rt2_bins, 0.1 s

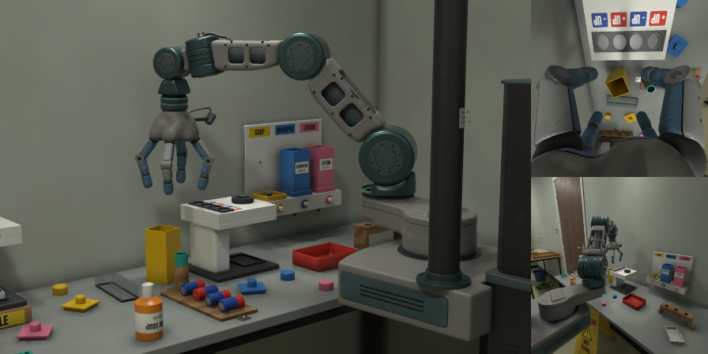R 623 195 223, 4 -1 -100, -64 77 -3, 101, tips 0 -60 157, 60 0 157, 0 60 157, -60 0 157. Base. Camera -803 1274 528, 71 -68 -16, -69 -72 -1

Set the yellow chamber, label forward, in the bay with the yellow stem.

0 129 138 117 128 131 150 94 128 128 128 128 128 128 128 128 128 128 128 128 128 128 128
